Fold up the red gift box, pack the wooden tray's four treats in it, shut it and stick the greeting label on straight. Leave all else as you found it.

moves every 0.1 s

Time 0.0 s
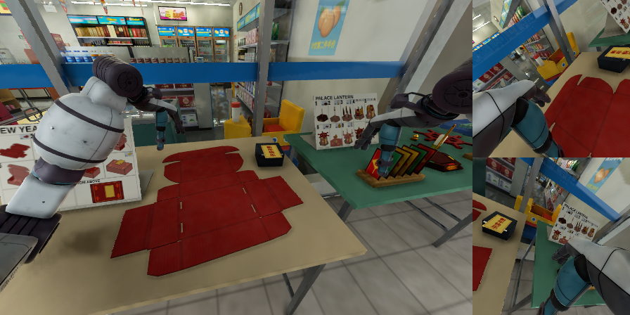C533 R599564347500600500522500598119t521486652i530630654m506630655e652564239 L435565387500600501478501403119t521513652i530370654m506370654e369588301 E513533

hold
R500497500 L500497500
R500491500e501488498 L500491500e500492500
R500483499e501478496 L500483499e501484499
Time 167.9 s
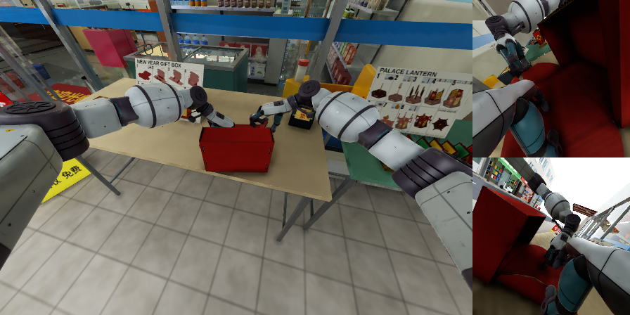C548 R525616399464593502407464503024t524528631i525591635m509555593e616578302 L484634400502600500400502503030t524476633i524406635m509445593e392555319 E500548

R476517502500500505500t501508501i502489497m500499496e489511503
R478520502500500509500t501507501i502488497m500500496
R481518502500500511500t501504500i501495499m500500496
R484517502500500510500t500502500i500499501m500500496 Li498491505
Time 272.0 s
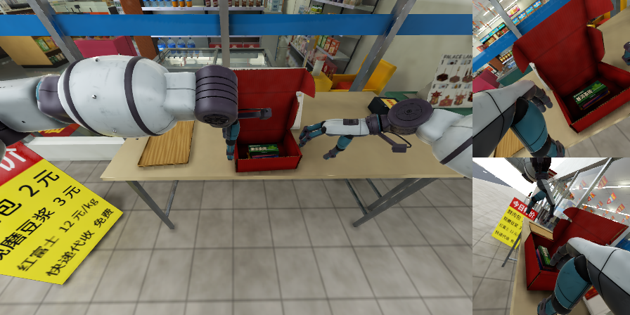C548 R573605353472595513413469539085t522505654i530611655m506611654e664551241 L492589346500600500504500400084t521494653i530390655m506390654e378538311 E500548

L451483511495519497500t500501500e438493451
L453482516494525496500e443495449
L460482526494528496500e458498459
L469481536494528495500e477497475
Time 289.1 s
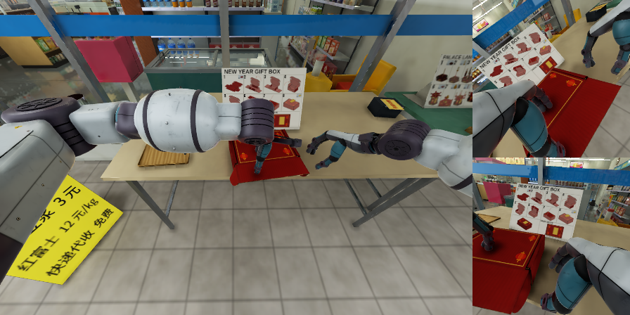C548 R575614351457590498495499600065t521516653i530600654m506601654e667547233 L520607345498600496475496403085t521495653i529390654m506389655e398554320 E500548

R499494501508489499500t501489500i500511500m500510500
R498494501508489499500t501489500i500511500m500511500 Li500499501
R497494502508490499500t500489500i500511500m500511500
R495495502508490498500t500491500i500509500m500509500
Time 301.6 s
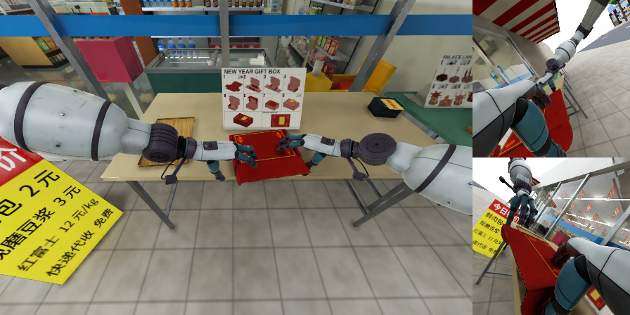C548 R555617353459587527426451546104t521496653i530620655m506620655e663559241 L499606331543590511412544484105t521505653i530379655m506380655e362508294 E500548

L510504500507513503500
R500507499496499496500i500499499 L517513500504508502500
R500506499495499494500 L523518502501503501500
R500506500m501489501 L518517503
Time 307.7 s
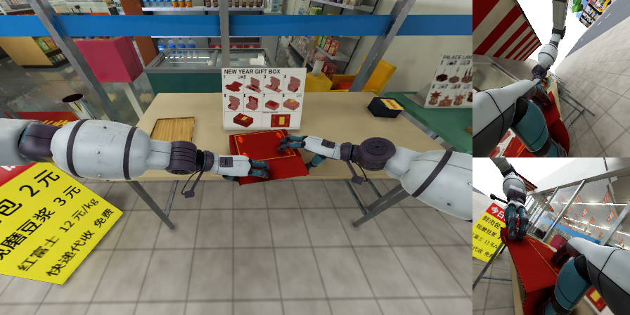C548 R554618353454584529428446544104t521496653i530620654m506620654e663562240 L510617333546583531411545510098t521501653i530381654m506383655e360541297 E500548

L501502502t500499500
Lt500499500i500503500m500499500
Lt500496500i500505500m500501500
L500503501t500496500
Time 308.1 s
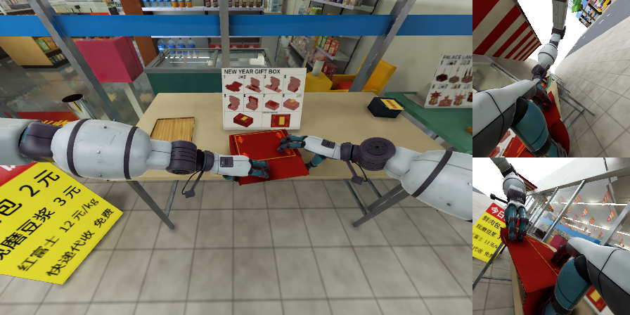C548 R554618353454584529428446544104t521496653i530620654m506620654e663562240 L510617333546583531411545510099t521501654i530381654m506383655e360541297 E500548

L500504501t500498500i500504501m500501500
L500504501i500503501m500499500
Ri500499501 L500505502t501499500
L500506502t501500500
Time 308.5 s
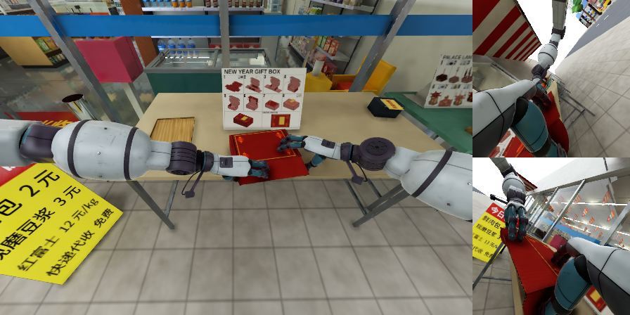C548 R554618353454584529428446544104t521496653i530620654m506620654e663562240 L510618333546583531411545511099t521501653i529380654m506382654e360541297 E500548

L500507502i500503500
L501508502
Rm501489501
hold
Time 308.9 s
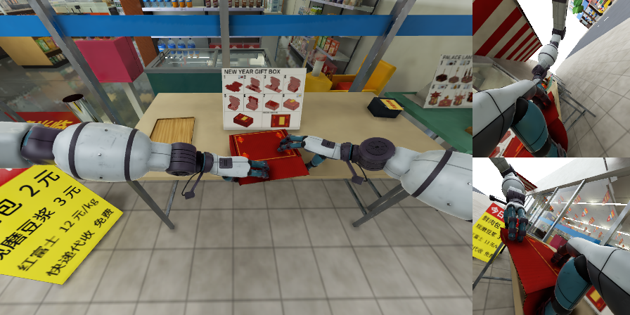C548 R554618353454584529428446544104t521496653i530620655m506620654e663562240 L510618333547582531412546511101t521501653i529379653m505381654e359543296 E500548

hold
L501503502
L501499501
L501498501i501504501
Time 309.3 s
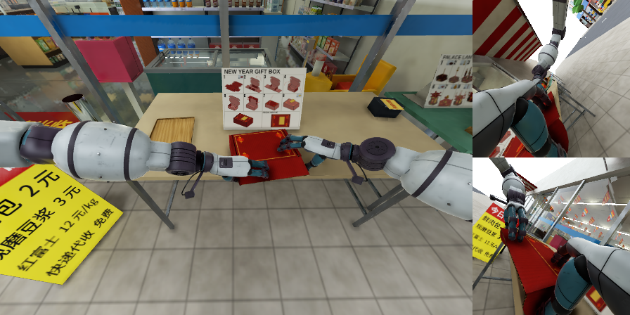C548 R554617353454584529428446544104t521496653i530620655m506620654e663562240 L510618333546583531412545510100t522502653i529380654m506382655e359542296 E500548

L500498501
Ri500498499
hold
Lt499500500i500501501
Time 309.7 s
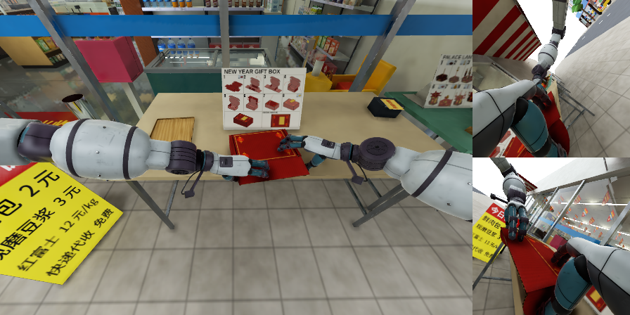C548 R554618353454584529428446544104t521496653i530620654m506620654e663562240 L510617333546583531411545510100t522502653i530381654m506382655e360541297 E500548

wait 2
R500508499497499497500i500499501 L499501501
hold
Ri500499501
hold
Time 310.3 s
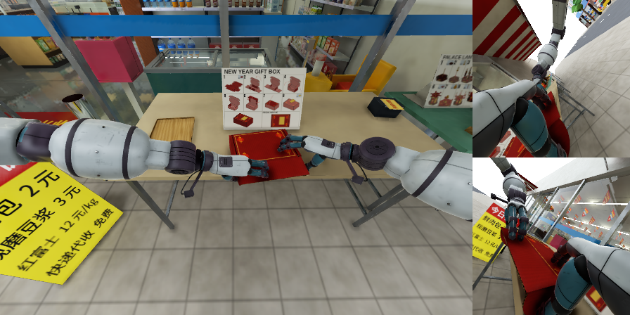C548 R554617353455584529428446544104t521496653i530620655m506621654e663562240 L509617333546583531411545510100t521502653i530380655m506382655e359540296 E500548

hold
L499502501
Ri500500501 L499503501
L499504501
Ri500499500 L500504501t500501500m500499500
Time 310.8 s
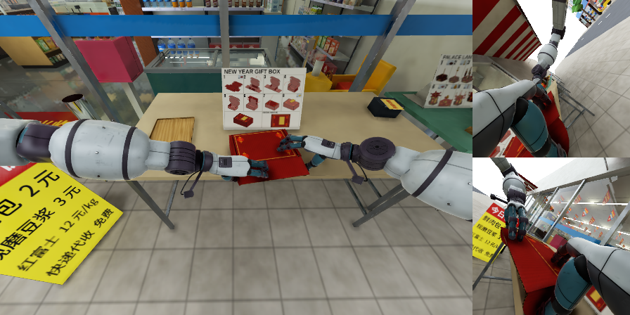C548 R554617353455584529428446544104t521496653i530621655m506621654e663562240 L509618333546583531411545510101t521502653i529379654m506382655e359541296 E500548

R500508500 L500505501
L500506502i501504500
L500506502i501505500
L500507502i501506501
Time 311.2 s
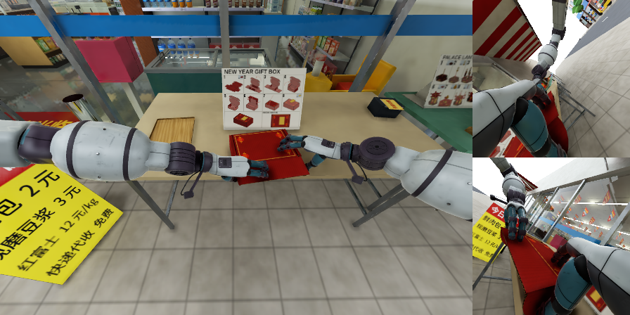C548 R554617353455584529428446544104t521496653i530621655m506620654e663562240 L509618333547583531412546511103t521503653i529378653m506380654e359541296 E500548

L500508502i501507501
L500508502i502507502
L500508502i502508502m501502500
Ri500498500 Li502509502
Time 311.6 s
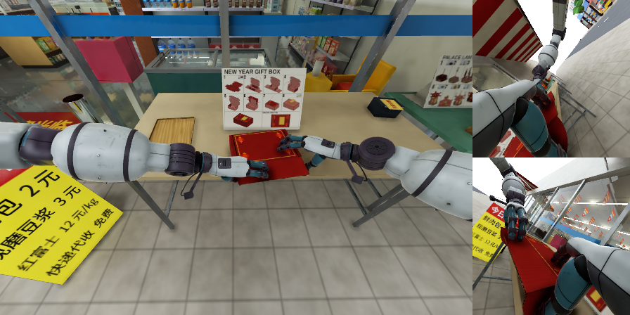C548 R554617353455584529428446544104t521496653i530621655m506620654e663562240 L509618333548582531412547511104t521503653i529377654m505379654e359542296 E500548

Li502510502m501503501
Li502511502
L500507502i502512502m501504501
R500508500497499497500 L500505502i502512502
L500503502i501513502
R500508499497499497500 Lm500504500
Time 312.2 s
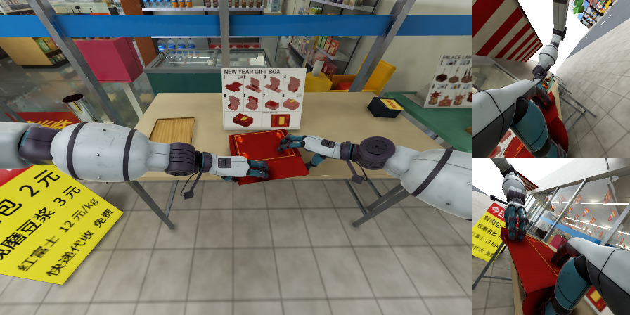C548 R554617353455585529428447544104t521496653i530620654m506620654e663562240 L509618333547582531412547510102t521503653i530379654m506381655e359542296 E500548

L500505502500500502500i501513502
hold
Rm502489501
L499506503500500501500m500501500
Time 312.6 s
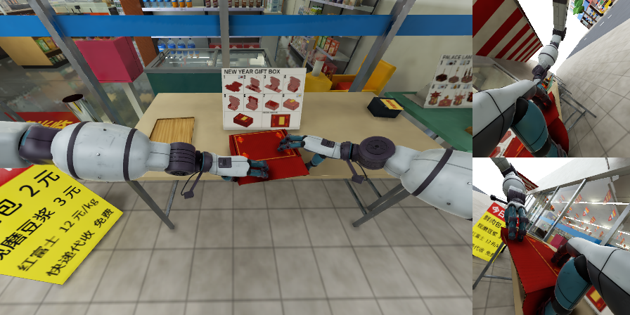C548 R554617353455585529428447544104t521496653i530620654m506620654e663562240 L509618333548582531412547511102t521503653i530380654m506382655e359542296 E500548

Li501513502
L499506502t501499500
L500506502i500513502
Lm499500500
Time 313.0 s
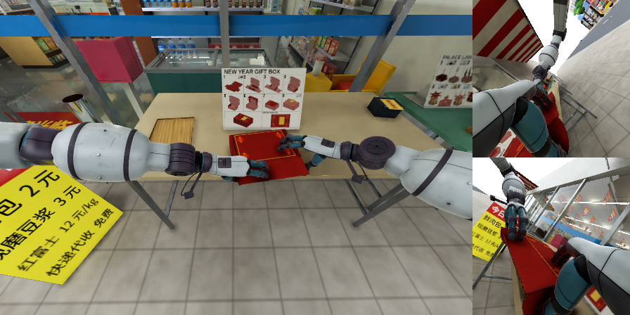C548 R554617353455585529428447544104t521496653i530620654m506620654e663562240 L509618333548582531413548511102t521504653i530380655m506383654e359543296 E500548

Ri500499501 L500507503500500501500i500513502
Lt501498501m500499500
L500507503
L500507503500500502500
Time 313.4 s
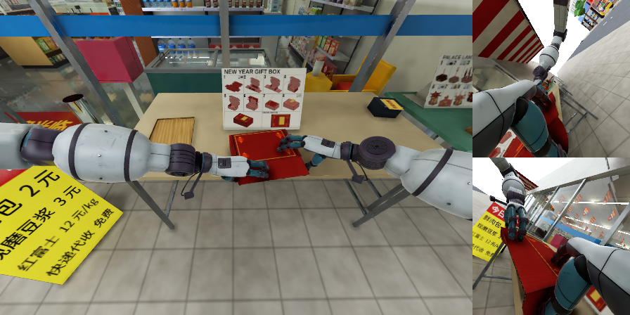C548 R554617353455585529428447544104t521496653i530620655m506620655e663562240 L510618333550581531413549511102t521504653i530381655m506382654e359543296 E500548

Lm500499500
Lt500497501i501513502
Lt500496501
Ri500499500
Lt500496500i501514501
hold
Ri500499499 L500502502500499503500t500495500
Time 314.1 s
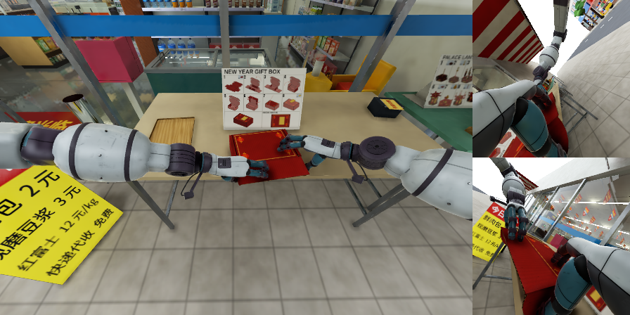C548 R554617353455585529428447544104t521496653i530620655m506621655e663562240 L510618333550581531413549511103t522504653i530381655m506381654e359543296 E500548

L499497501500499505500
R500509499498499498500 L499498501i500513501
L500501501
Li500507501
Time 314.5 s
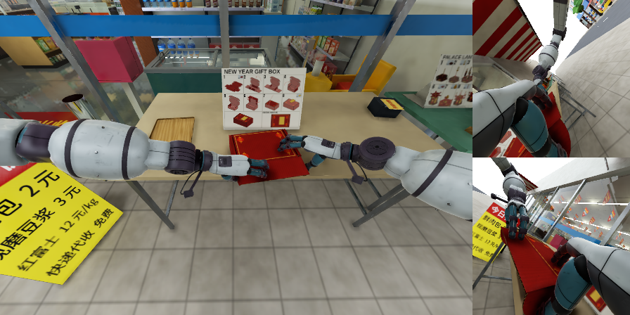C548 R554617353455584529428446544104t521496653i530620654m506621655e663562240 L509617333547583531412546510097t522502653i530387655m506381654e359540296 E500548

Ri500499501 Li500505501
Rm501488500 Li500504501
R500501501500500500500 L500501501500500500500t499498501i500504501
Li500503501
Lt499499500i500502500
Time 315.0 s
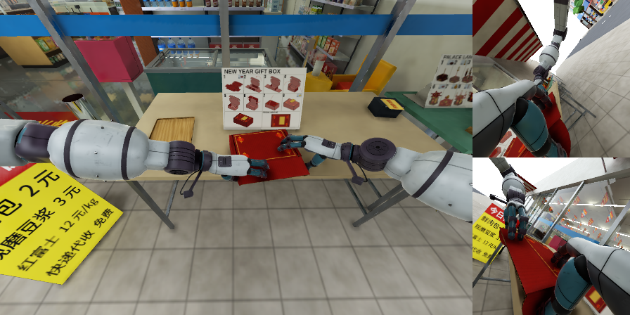C548 R554617353454583530429445544101t521496653i530619655m507616655e663563239 L509616332547582531412547510097t521501654i530386656m506381654e359540296 E500548

Ri500501500m500494500 Li500501500
Rm500495501 Li500500499
Rm500496501 Lt500501500i500499500
R501504500m500497501 Lt500502500i500499500
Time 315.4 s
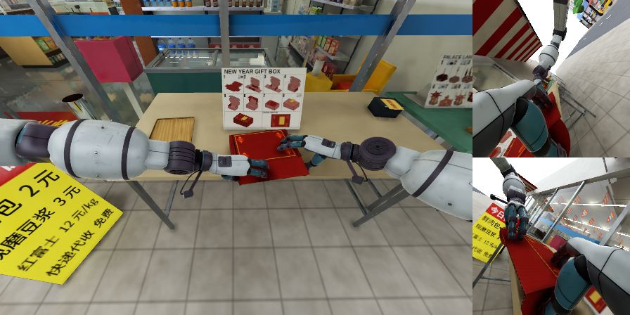C548 R554617353454584530429445544102t521496653i530620655m507616655e663562239 L509617333547583531412546511097t521501653i530385655m506381654e359540296 E500548

R501508499497499498500 L502502501500500502500i500498500
R501512499495499496500m499498500 L502504501500499503500
R501513499m499498500 L502504501i500498500
Li500499500
